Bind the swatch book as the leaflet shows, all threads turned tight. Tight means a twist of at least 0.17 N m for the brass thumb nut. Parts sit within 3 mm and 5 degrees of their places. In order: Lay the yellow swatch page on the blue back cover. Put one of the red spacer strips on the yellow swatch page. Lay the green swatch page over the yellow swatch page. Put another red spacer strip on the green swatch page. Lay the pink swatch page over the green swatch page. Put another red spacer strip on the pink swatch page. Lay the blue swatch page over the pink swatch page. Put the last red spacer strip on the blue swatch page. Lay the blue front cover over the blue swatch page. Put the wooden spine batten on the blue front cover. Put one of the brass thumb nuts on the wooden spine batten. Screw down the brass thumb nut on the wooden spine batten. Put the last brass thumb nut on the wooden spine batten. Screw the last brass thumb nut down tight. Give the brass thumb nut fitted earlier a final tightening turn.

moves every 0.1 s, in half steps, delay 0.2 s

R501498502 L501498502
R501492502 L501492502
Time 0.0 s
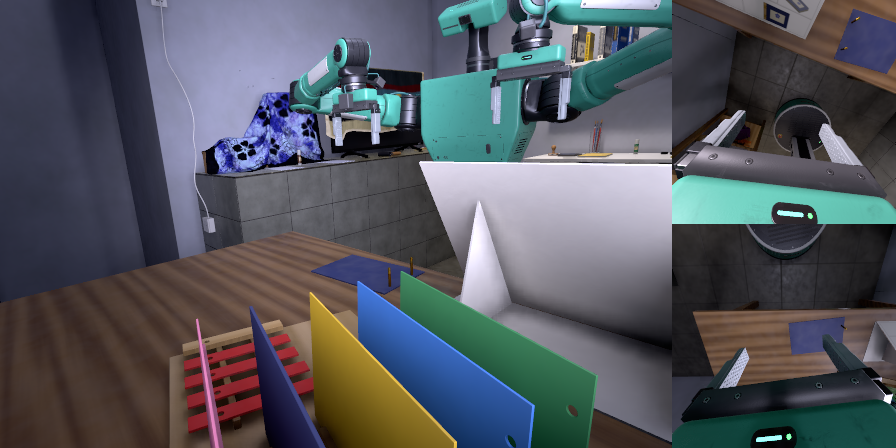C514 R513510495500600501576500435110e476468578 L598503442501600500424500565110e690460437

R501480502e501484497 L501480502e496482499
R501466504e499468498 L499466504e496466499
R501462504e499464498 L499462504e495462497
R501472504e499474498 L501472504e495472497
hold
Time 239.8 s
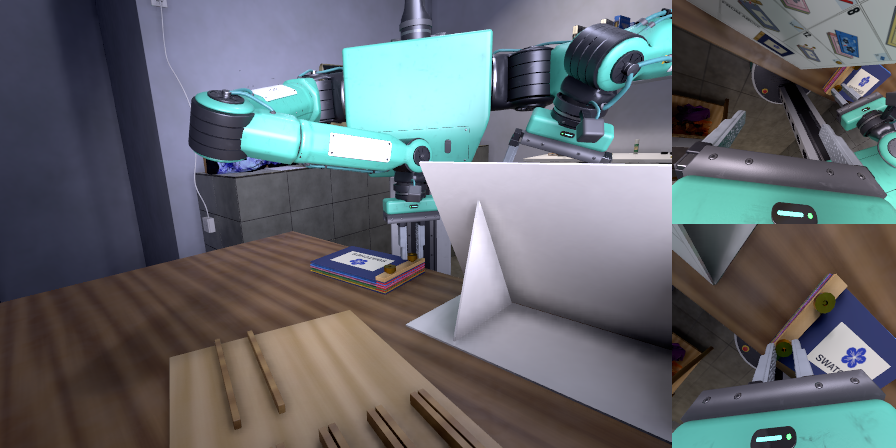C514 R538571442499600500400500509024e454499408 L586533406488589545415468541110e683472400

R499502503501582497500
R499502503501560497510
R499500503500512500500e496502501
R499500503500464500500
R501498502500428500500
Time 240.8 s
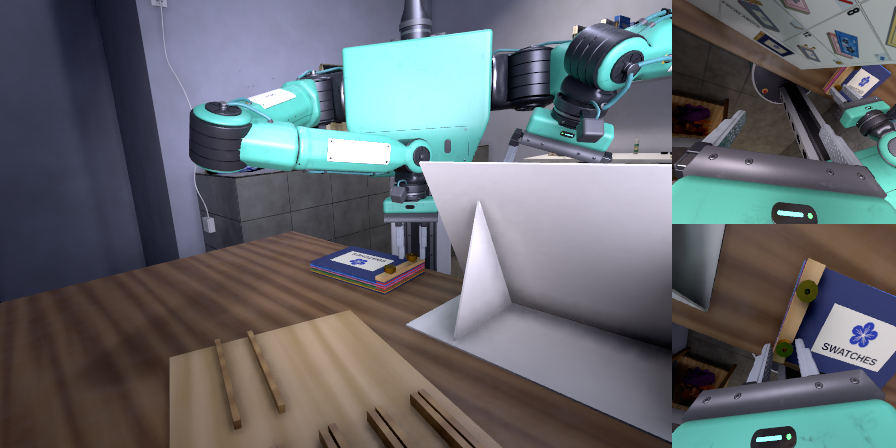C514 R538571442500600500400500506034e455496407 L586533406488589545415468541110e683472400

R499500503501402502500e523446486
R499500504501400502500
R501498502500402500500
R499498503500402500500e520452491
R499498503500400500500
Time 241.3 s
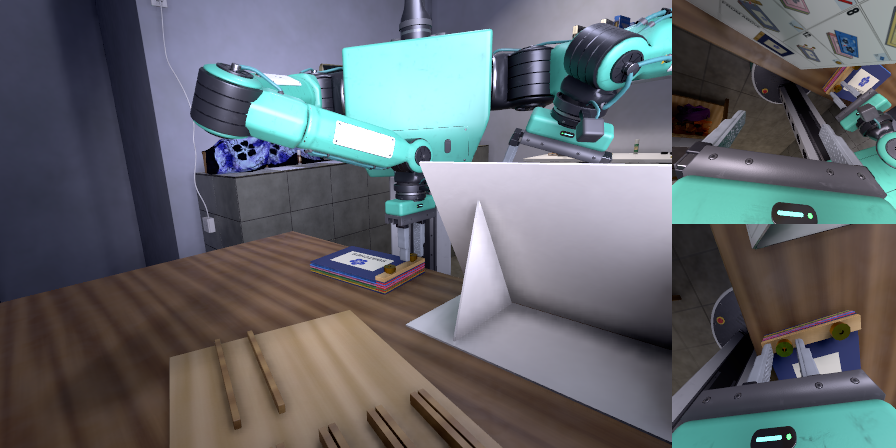C514 R538571442499600500434500425034e461483404 L587532406488589545415468542110e683472400

R499500503500400500500e525448494
R499500503500400500500
R499498503498404501500
R499498503498416501500
R499498503500440500485e521470502
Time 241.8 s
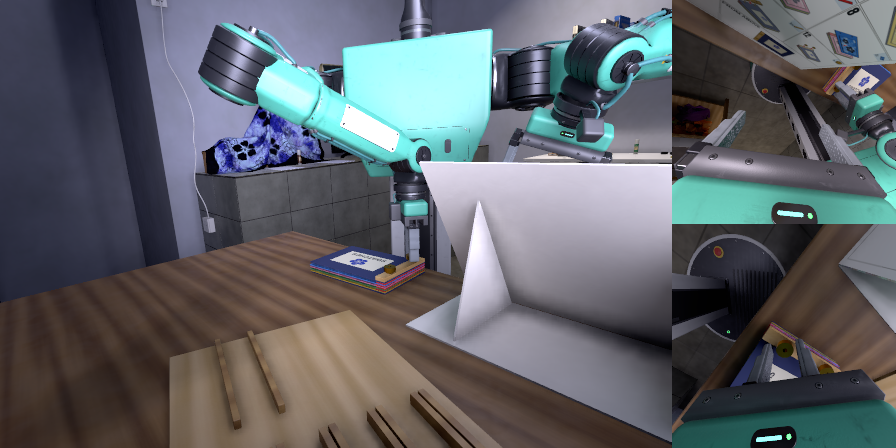C514 R538571442500600500510500401034e467472402 L586532406488589545415468542110e683472400

R499500503500488500500
R499500503500536500500
R499500503502572499500
R499500503502592499500e470544503
R499500503499600498494
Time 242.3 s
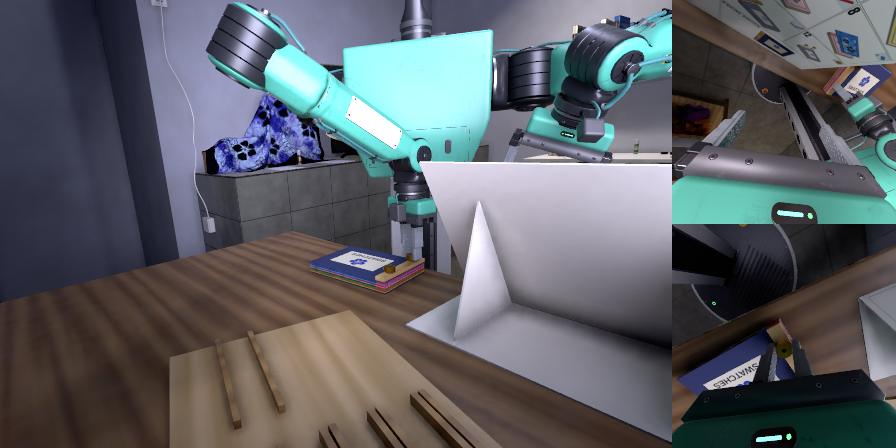C514 R538571442500600500534500406022e468470402 L587532406488589545415468541110e683472400

R499502503499602498500
R499502503499600498500e473550508
R499502503500600500500
R499502503500600500500
R499502503499600498500e475552512
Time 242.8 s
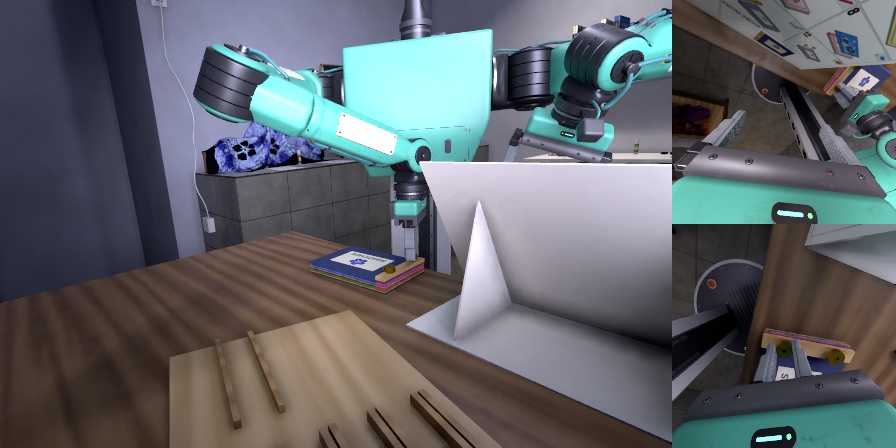C514 R538571442500600500455500411022e462480403 L586532406488589545415468541110e683472400

R499502503499600498500
R499502503501598497500
R499502503501600497500e476550518
R499502503501600497500
R501502502499600498500
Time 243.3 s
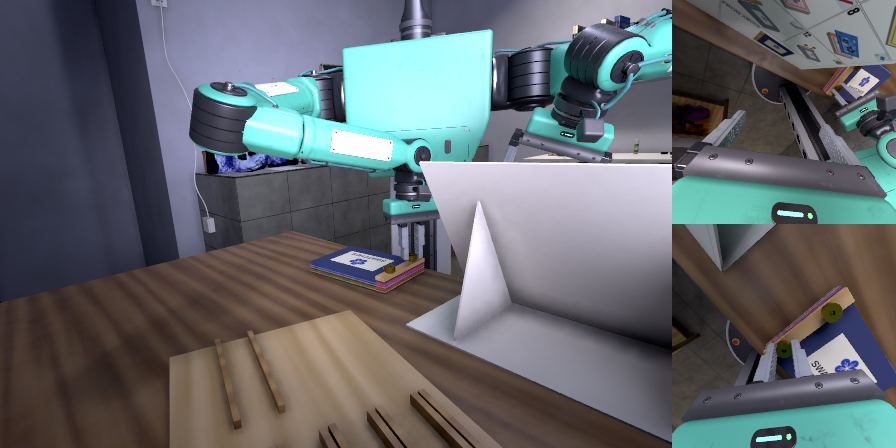C514 R538571442499600500400499490022e455496407 L586532406488589545415468541110e683472400

R501502502499596498500e483552520
R501502502499584498500
R501502502499562498512
R501500502499514498500
R501500502499466498500e500478494
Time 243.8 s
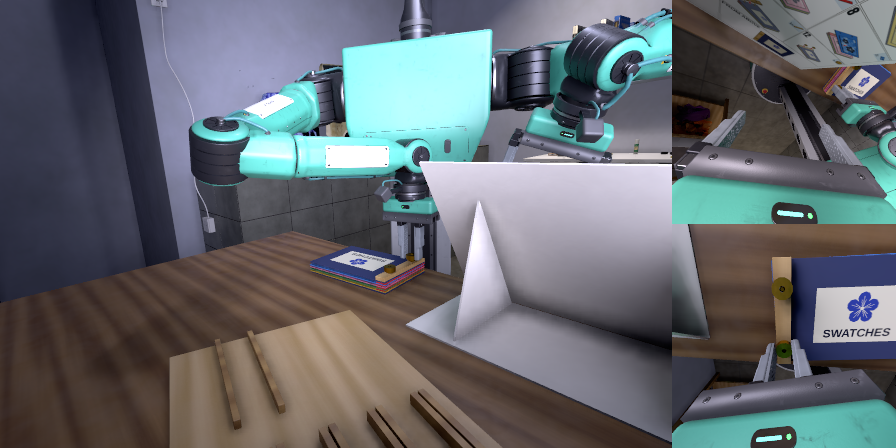C514 R538571442499600500425499567024e452508412 L586533406488589545415468542110e683472400

R499498503500430500500
R499498503500410500500
R501496502500400500500e513446481
R499496503500400500500
R499498503501400502500
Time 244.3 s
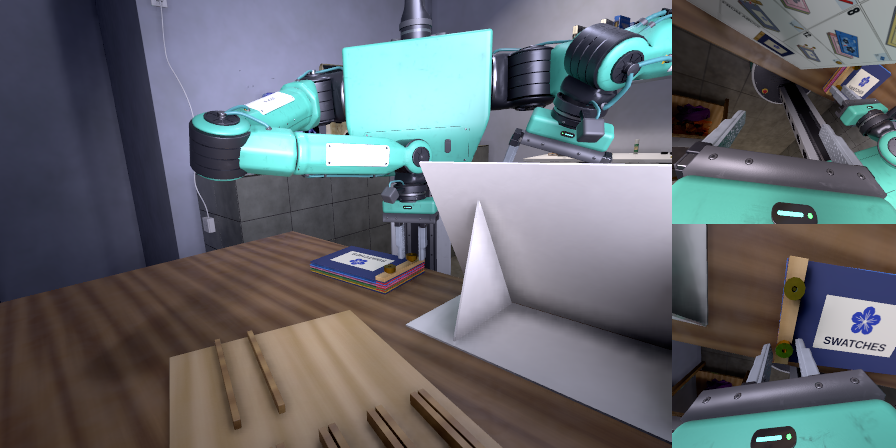C514 R538571442500600500403500525034e454499408 L587533406488589545415468541110e683472400

R499498504500400500500e521450487
R501498502498402501500
R499498503498402501500e522450489
R499500503500402500500
R499500503501400502500e522446489
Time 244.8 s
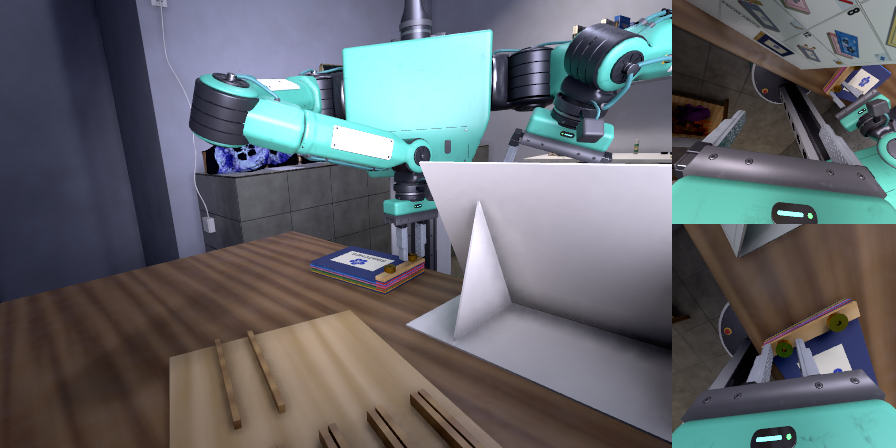C514 R538571442500600499421499438034e460486404 L586532406488589545415468542110e683472400

R499498503501400502500
R499498503500400500500
R501500504500400500500e528454495
R499500503500404500500
R499498503500418500500
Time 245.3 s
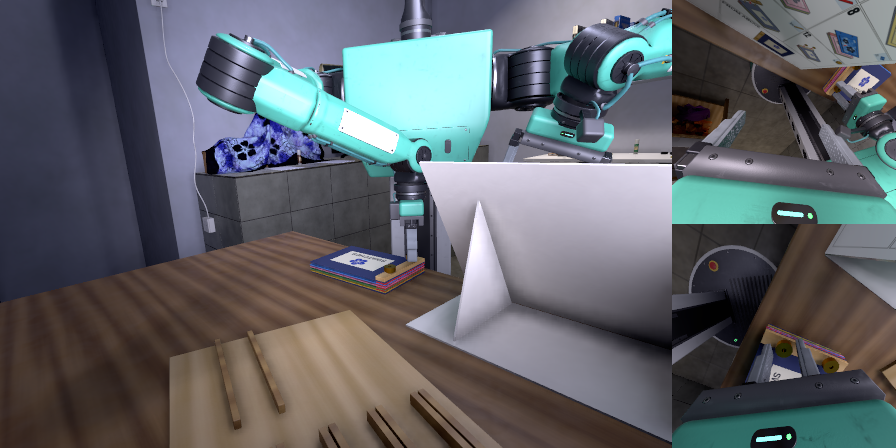C514 R538571442500600500493500400034e465475402 L587533406488589545415468542110e683472400

R499498503500436500500e521464500
R499498503500464500500
hold
R499500503500498500500
hold
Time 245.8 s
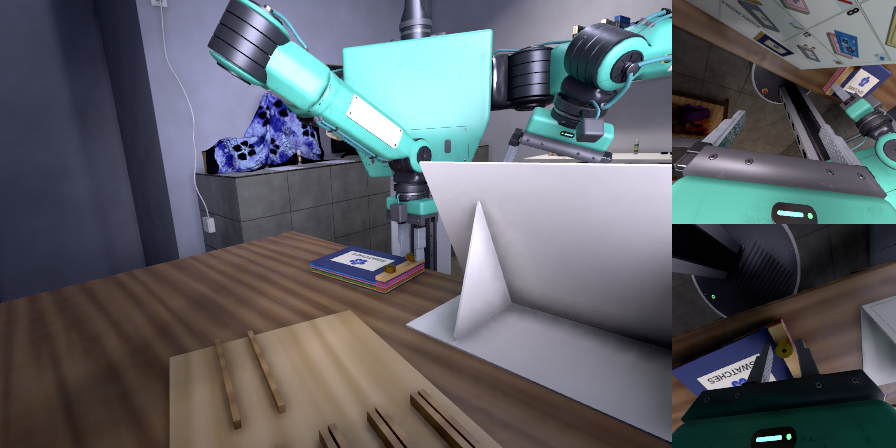C514 R538571442500600500555500417034e471465402 L587532406488589545415468542110e683472400

R499500503500504500484
R499498503500526500500
R498498501500550500500
R498498501499574498500
R499498503499586498493e472542505
